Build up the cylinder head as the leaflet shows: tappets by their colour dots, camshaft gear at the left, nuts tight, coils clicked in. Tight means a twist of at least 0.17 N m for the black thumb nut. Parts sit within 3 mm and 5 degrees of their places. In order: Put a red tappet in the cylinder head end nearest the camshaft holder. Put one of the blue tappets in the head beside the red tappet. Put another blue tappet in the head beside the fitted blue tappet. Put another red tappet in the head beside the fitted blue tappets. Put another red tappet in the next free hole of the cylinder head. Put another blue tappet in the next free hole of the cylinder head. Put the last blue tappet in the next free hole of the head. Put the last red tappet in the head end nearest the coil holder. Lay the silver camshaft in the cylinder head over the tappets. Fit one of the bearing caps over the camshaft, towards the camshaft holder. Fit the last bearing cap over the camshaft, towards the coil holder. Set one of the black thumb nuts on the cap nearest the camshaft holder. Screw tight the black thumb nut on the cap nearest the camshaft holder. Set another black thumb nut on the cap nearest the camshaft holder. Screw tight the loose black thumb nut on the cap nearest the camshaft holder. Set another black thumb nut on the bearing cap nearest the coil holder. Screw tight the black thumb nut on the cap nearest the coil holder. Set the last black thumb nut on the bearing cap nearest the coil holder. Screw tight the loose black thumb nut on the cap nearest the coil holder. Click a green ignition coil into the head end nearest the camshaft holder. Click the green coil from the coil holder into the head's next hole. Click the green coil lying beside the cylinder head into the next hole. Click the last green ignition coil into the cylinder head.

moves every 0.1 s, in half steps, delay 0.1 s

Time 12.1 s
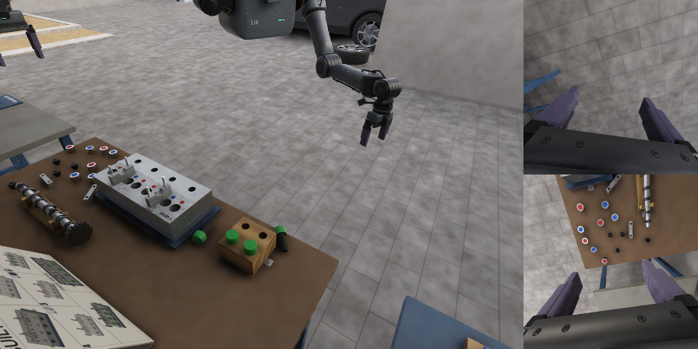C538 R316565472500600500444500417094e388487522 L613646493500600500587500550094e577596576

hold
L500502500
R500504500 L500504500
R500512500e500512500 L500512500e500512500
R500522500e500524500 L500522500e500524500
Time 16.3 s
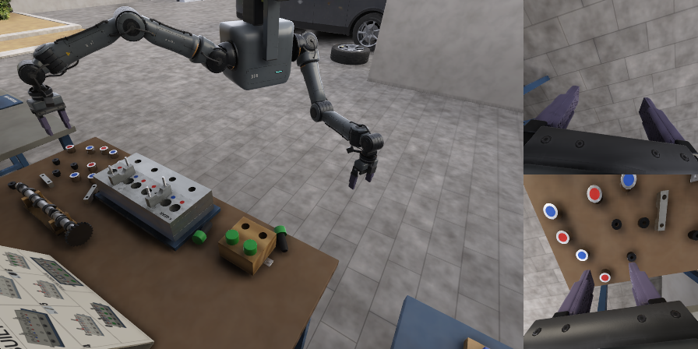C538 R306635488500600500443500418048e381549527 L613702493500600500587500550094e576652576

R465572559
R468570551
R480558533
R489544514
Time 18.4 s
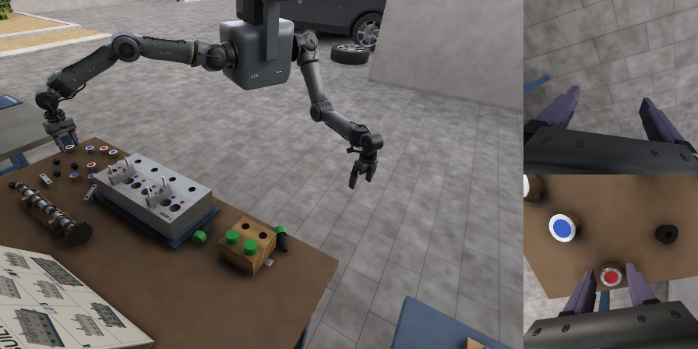C538 R297663502500600500443500418047e372567531 L613702493500600500587500550094e576652576

R502500501500500500467
R502498501
R508482493
R519466482
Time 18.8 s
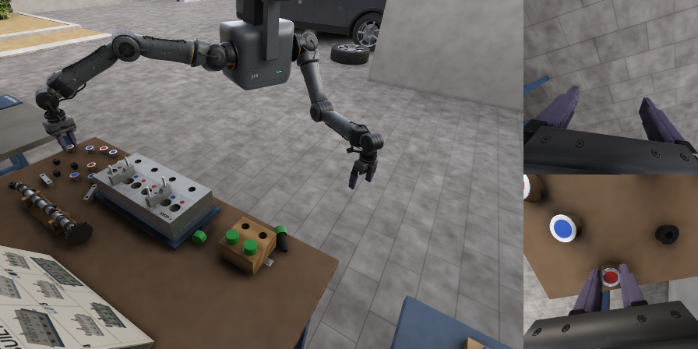C538 R298663502500600500443500418029e372566531 L613702493500600500587500550094e576652576

R541462463
R561468446
R573474438e538444474
R574474436e537450478
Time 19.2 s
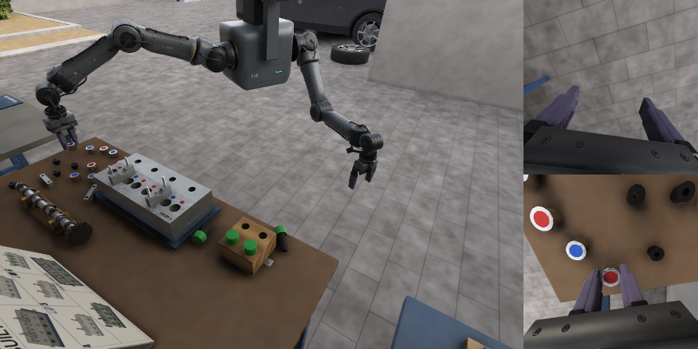C538 R306656495500600500443500418029e378556527 L613702493500600500587500550094e576652576

R574472436
R574472436
R576472435
R574472436
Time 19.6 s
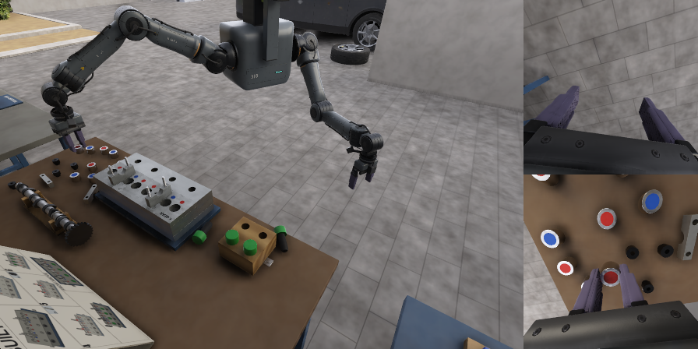C538 R323650481500600500443500418029e387545522 L613702493500600500587500550094e577652576

R574474436
R574474436
R574472436
R574472436
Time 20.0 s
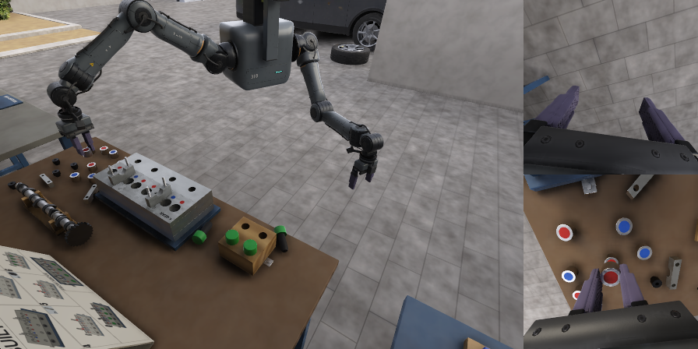C538 R340644467500600500443500418029e396538517 L613702493500600500587500550094e577652576

R573472438
R574474436
R574474436
R574476436
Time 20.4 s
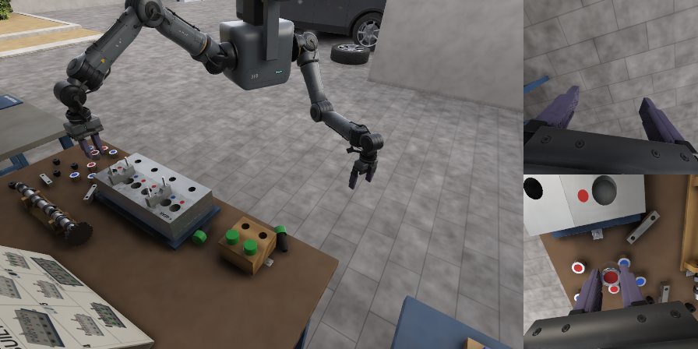C538 R356638452500600500443500418029e404535513 L613702493500600500587500550094e577652576

R570478438
R563486445
R544504463
R523520480
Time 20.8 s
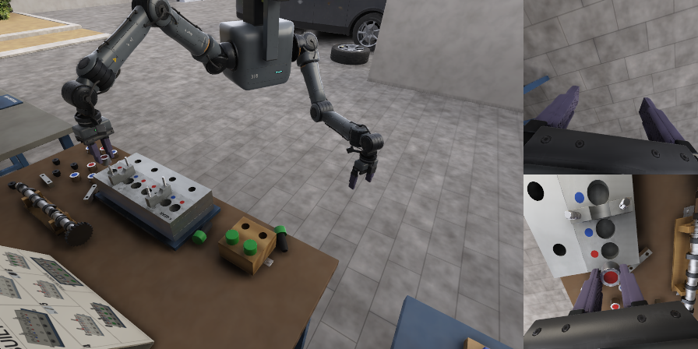C538 R372634439500600500443500418029e411534508 L613702493500600500587500550094e577652576

R509518492
hold
R500500500500498500500
hold
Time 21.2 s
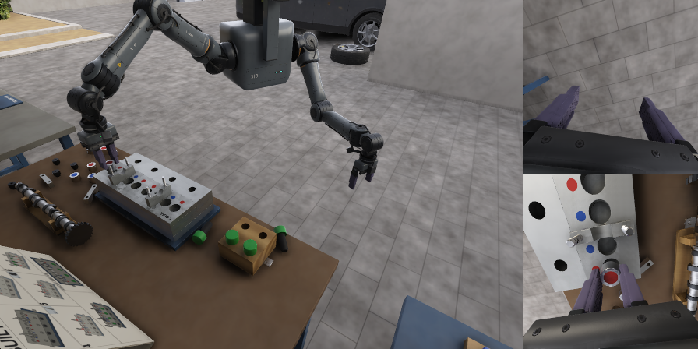C538 R375637436500600500443500418029e412536505 L613702493500600500587500550094e577652576

hold
R498508499
R498516499
R497518500500502500500
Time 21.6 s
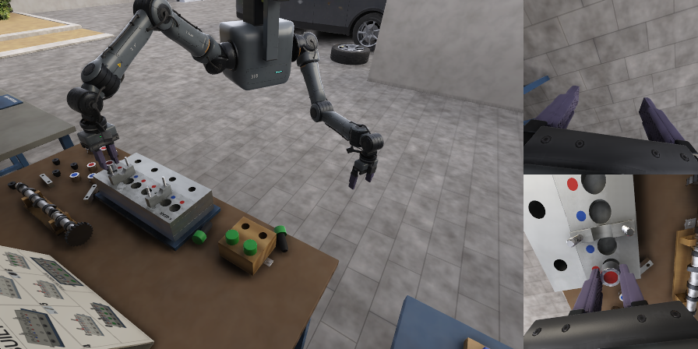C538 R375637436500600500444500417029e412537505 L613702493500600500587500550094e576652576

R500518500
R500520500
R500522500
R500514500
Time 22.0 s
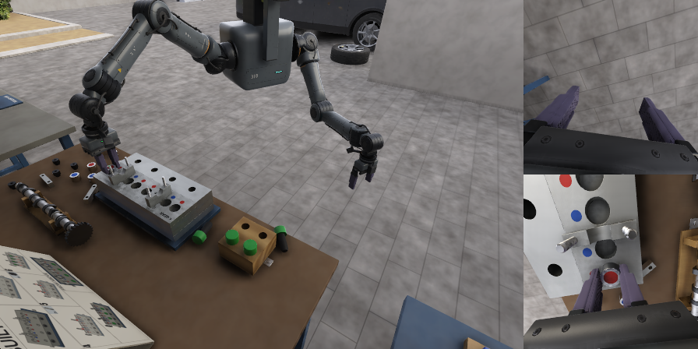C538 R375642436500600500443500418029e411539504 L613702493500600500587500550094e576652576

hold
R500502500
hold
R500502500500500500511
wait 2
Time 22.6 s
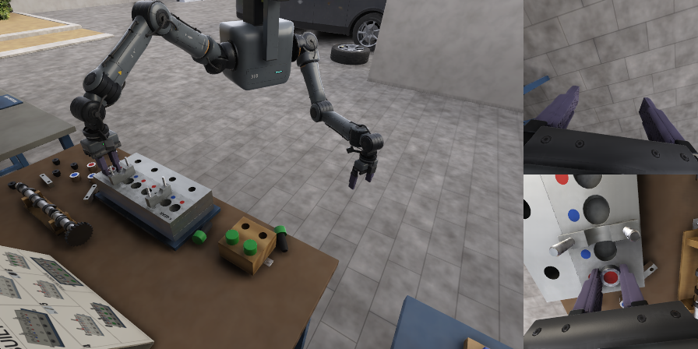C538 R375643436500600500443500418029e411539503 L613702493500600500587500550094e576652576

hold
hold
hold
R499496502500500500507
R496478505
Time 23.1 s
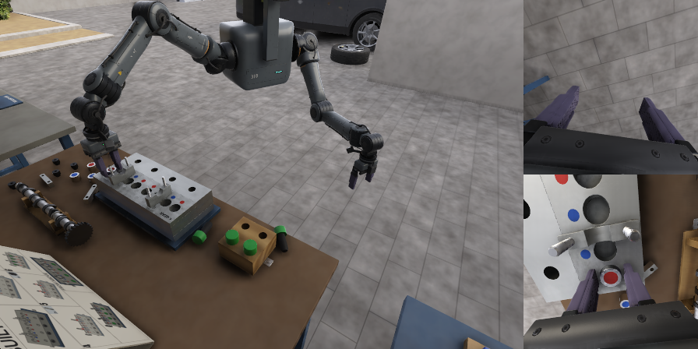C538 R375643436500600500443500418040e411540503 L613702493500600500587500550094e576652576

R489460514
R465472539
R443494564
R431512580
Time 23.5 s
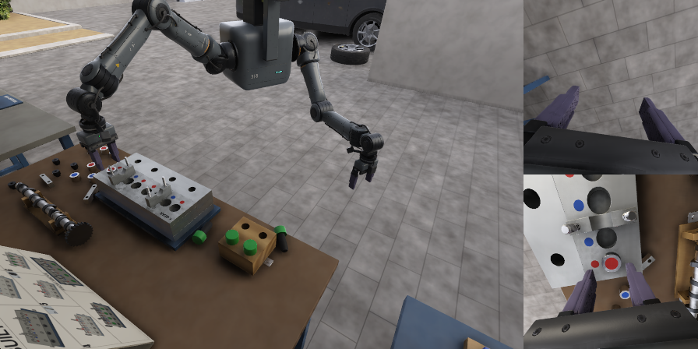C538 R371638440500600500443500418047e410535507 L613702493500600500587500550094e576652576

R429520582
R431522580
R431522580
R429522582
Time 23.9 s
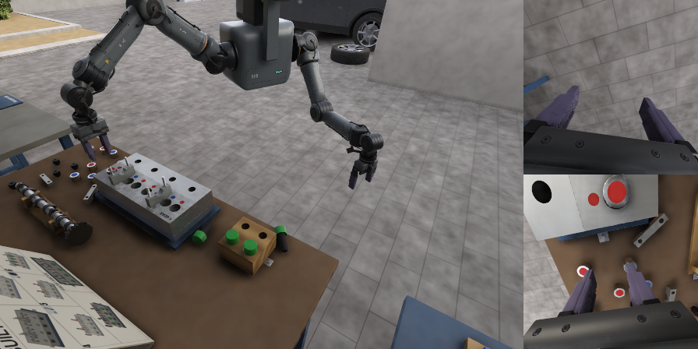C538 R356641458500600500443500418047e403534515 L613702493500600500587500550094e576652576

R431522580
R431522580
R431522580500498500500
R431522580
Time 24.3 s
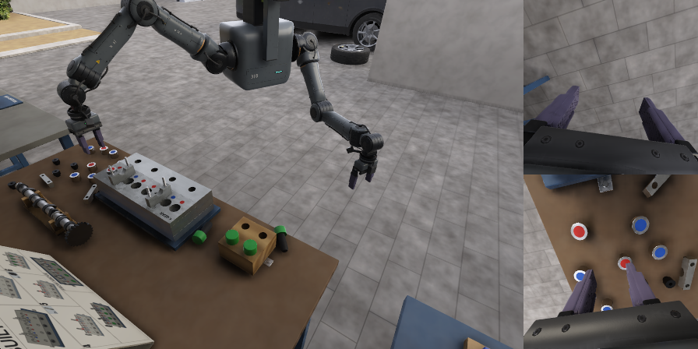C538 R340646476500600500443500418047e396535521 L613702493500600500587500550094e576652576

R431522580
R433522577
R442524569
R460530545
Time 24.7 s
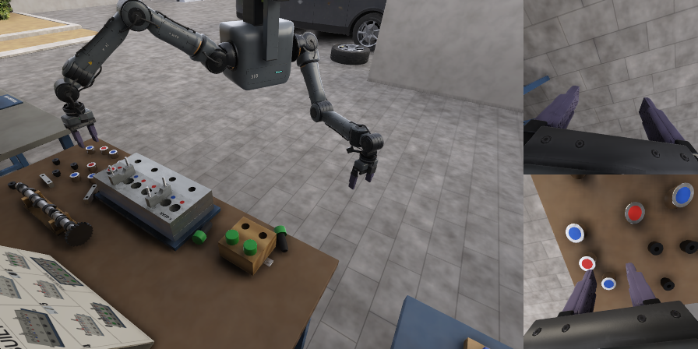C538 R325651494500600500444500417047e388540526 L613702493500600500587500550094e576652576

R479534524
R493524510
hold
hold
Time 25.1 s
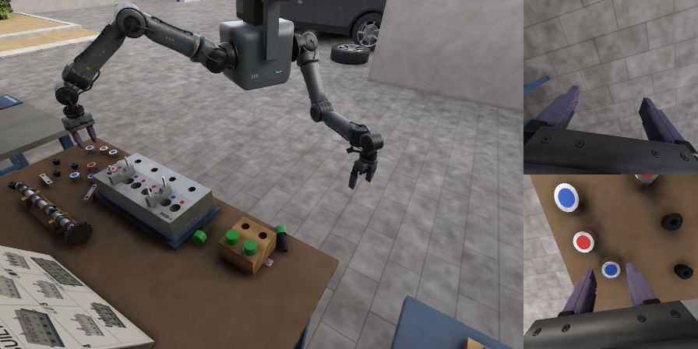C538 R319658501500600500444500417047e383545528 L613702493500600500587500550094e576652576

hold
hold
R500510500
R500522500
R499526502
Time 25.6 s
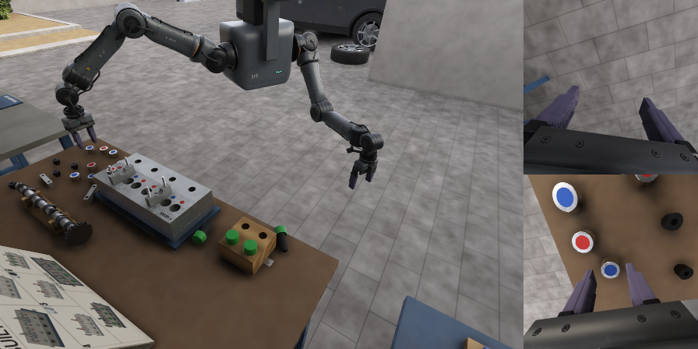C538 R319658501500600500444500417047e383545527 L613702493500600500587500550094e576652576

R500520500
R500512500
hold
hold
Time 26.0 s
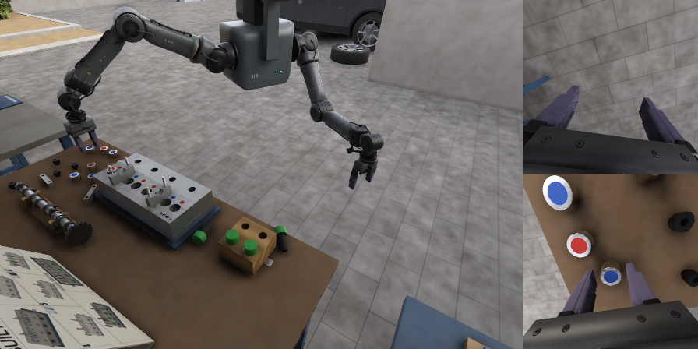C538 R319663501500600500444500417047e382548527 L613702493500600500587500550094e576652576

R500500500500500500460
R500500500500500500460
R500500500500500500460
R500500500500500500460
R500500500500500500470
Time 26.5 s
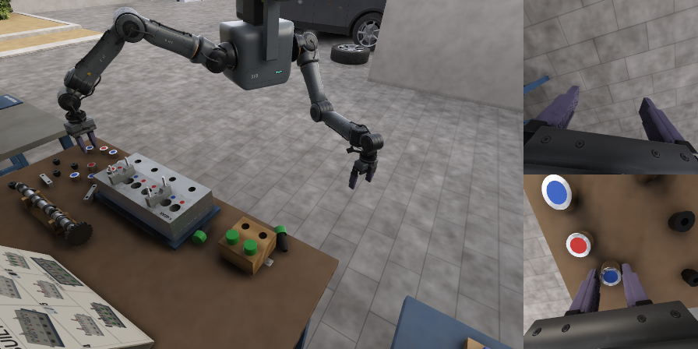C538 R319663501500600500444500417030e382548527 L613702493500600500587500550094e576652576

hold
R501496498
R506478492
R516460482
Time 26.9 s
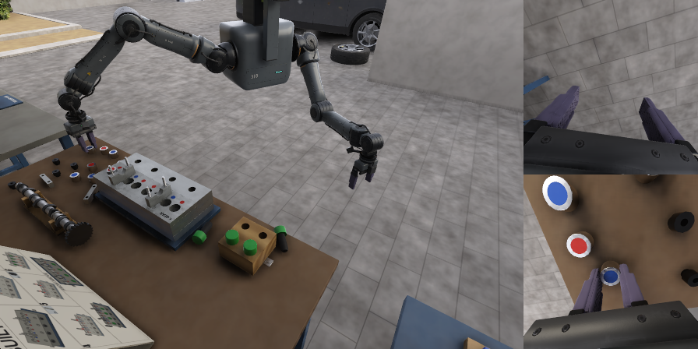C538 R319662500500600500444500417029e382548527 L613702493500600500587500550094e576652576

R535452461
R552452442e535458491
R562456429
R566460427
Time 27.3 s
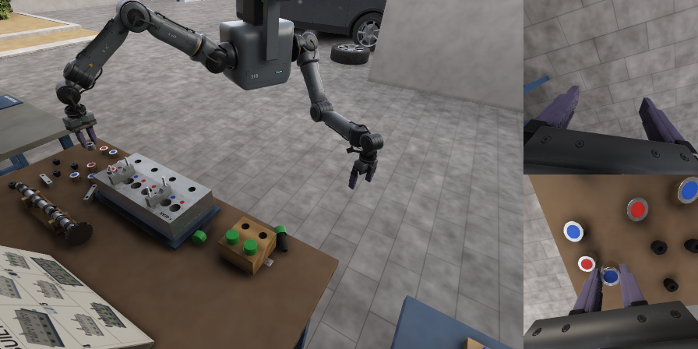C538 R328652491500600500444500417029e388540526 L613702493500600500587500550094e576652576

R566462427
R567464426
R567464426
R567464426
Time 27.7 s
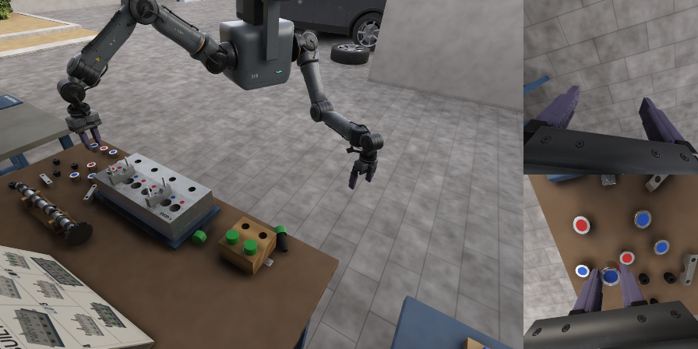C538 R343644474500600500444500417029e397534521 L613702493500600500587500550094e577652576

R567464426
R567464426
R566464424
R566464424
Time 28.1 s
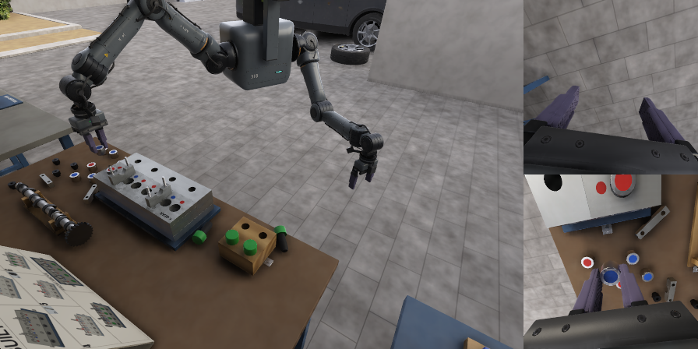C538 R358636458500600500444500417029e405530517 L613702493500600500587500550094e577652576

R567464426
R567464426
R566466427
R564474430
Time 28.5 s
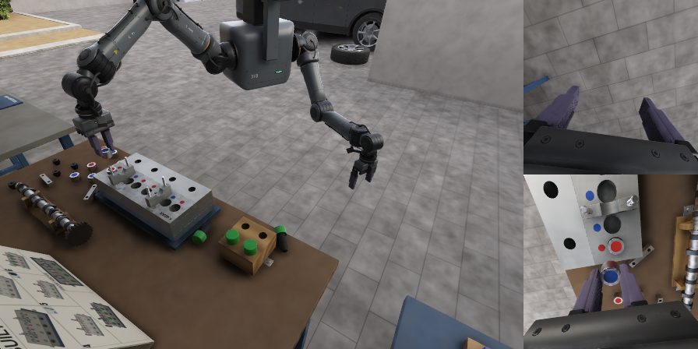C538 R373628441500600500444500417029e412530511 L613702493500600500587500550094e577652576

R547508448
R526544470
R510556487
R502546497
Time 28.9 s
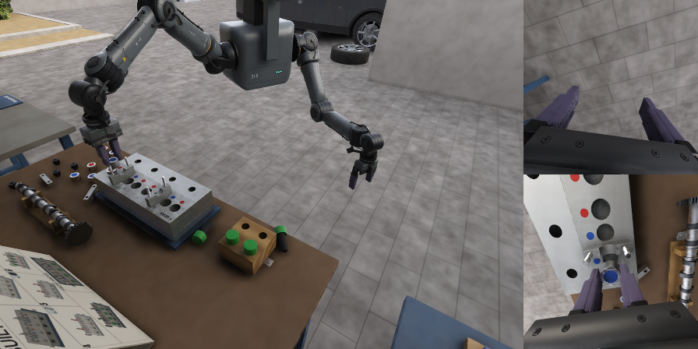C538 R382632431500600501444501417029e416534505 L613702493500600500587500550094e577652576

R500526500
hold
R500500500
hold
hold
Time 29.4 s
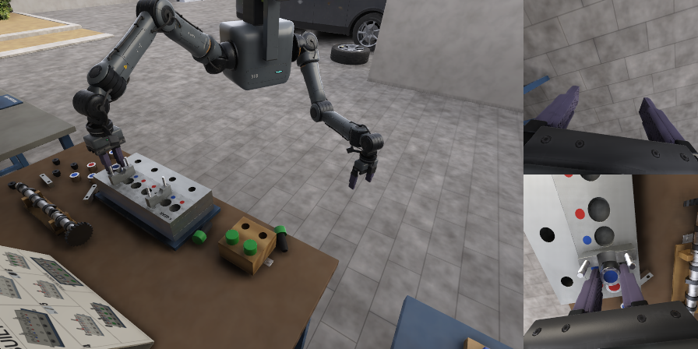C538 R382637431500600500444500417029e415537503 L613702493500600500587500550094e576652576

R500506500
R501514498
R501518498
R501518498
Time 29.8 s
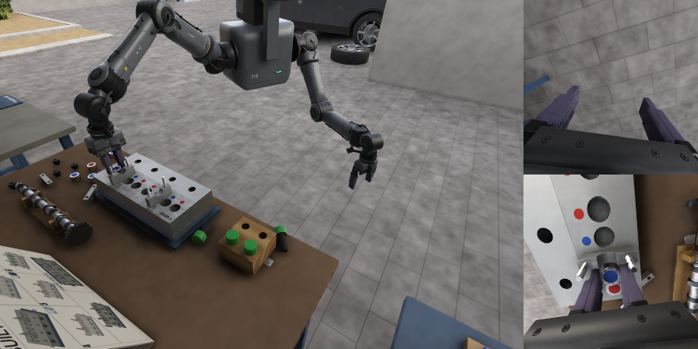C538 R382639431500600500444500417029e415538502 L613702493500600500587500550094e576652576

R500522500
R499524502
R500514500
R500504500
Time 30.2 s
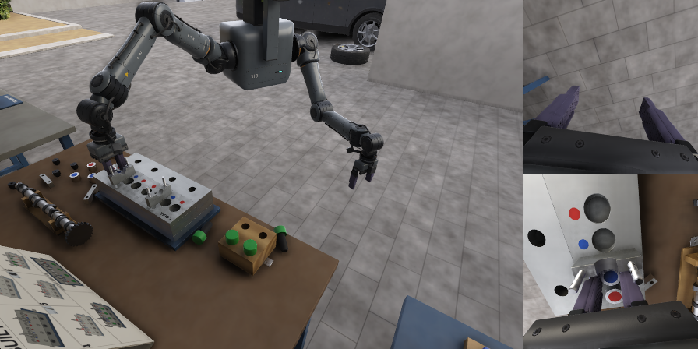C538 R382643431500600500444500417029e414540501 L613702493500600500587500550094e576652576

hold
hold
R500502500500500500511
hold
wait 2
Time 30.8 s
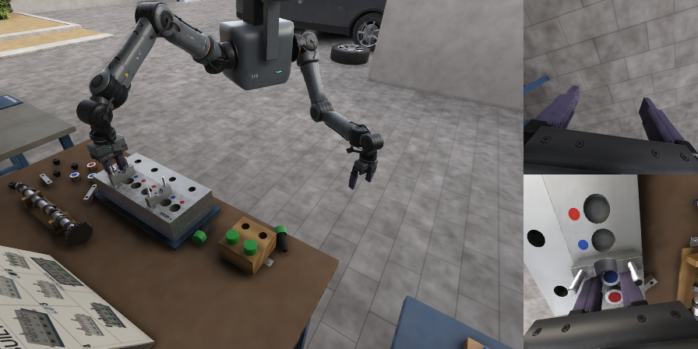C538 R382643431500600500444500417036e414540501 L613702493500600500587500550094e576652576

hold
hold
R500488500
R500466500
R500442500
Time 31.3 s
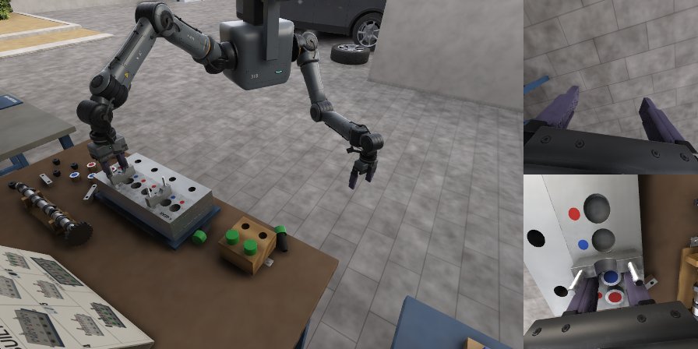C538 R382643431500600500444500417040e414540501 L613702493500600500587500550094e576652576

R499420502
R489430517500500500507
R472464546
R461500571
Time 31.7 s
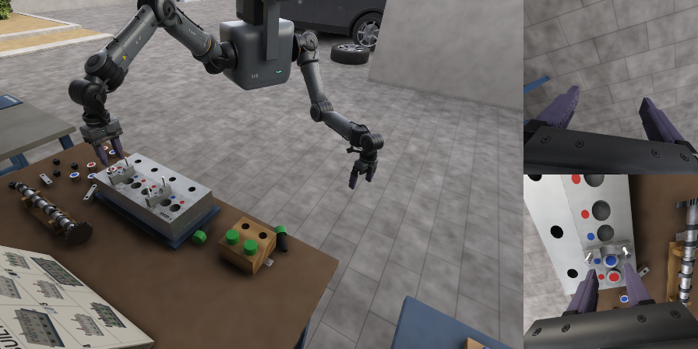C538 R382628432500600500444500417040e416533506 L613702493500600500587500550094e576652576

R456526580
R455538581
R453540580
R453538580
